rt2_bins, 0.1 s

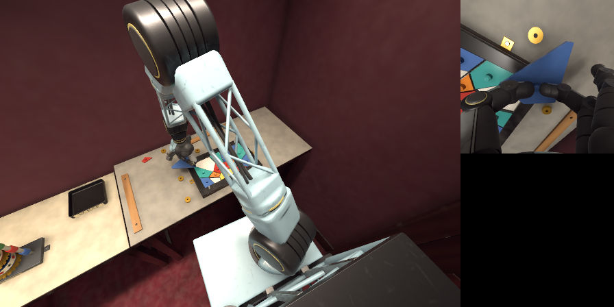R 611 170 934, 3 3 -100, 81 58 4, 7, tips 0 -17 157, 30 96 176, 0 13 160, -30 103 173. Base. Head -24 52. Camera 10 173 1705, 57 -25 -79, -40 -92 0

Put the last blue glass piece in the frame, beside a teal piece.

0 124 109 127 129 127 108 255 128 128 128 128 127 129 128 128 128 128 126 129 128 128 128 128 128
